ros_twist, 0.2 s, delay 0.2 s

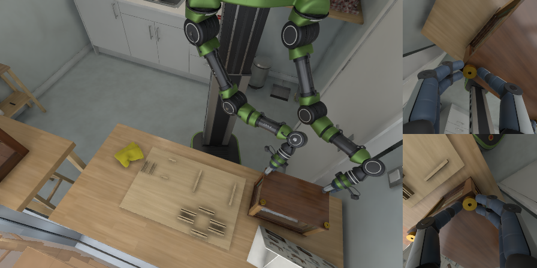R 549 147 1068, 0 0 -100, -64 77 0, 22, tips 0 -21 144, 12 19 146, -12 17 146. L 655 419 1068, 0 0 -100, 26 -97 0, 24, tips 0 21 144, 12 -19 146, -12 -19 146. Base. Camera 973 -274 2038, -55 7 -83, 3 100 6

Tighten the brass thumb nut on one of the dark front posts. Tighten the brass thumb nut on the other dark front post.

right_twist: {linear: {x: -0.002, y: -0.002, z: 0.001}, angular: {x: -0.01, y: -0.01, z: 1.79}}
right_gripper: {position: 0.024}
right_thumb: {thumb_x: 0.000, thumb_y: 0.000, thumb_z: 0.000}
right_index: {index_x: 0.000, index_y: 0.009, index_z: 0.000}
right_middle: {middle_x: 0.000, middle_y: 0.009, middle_z: 0.000}
left_twist: {linear: {x: -0.001, y: 0.000, z: 0.001}, angular: {x: -0.01, y: 0.02, z: 1.80}}
left_gripper: {position: 0.024}
left_thumb: {thumb_x: 0.000, thumb_y: 0.000, thumb_z: 0.000}
left_index: {index_x: 0.000, index_y: 0.000, index_z: 0.000}
left_middle: {middle_x: 0.000, middle_y: 0.000, middle_z: 0.000}
cmd_vel: {linear: {x: 0.000, y: 0.000}, angular: {z: 0.00}}
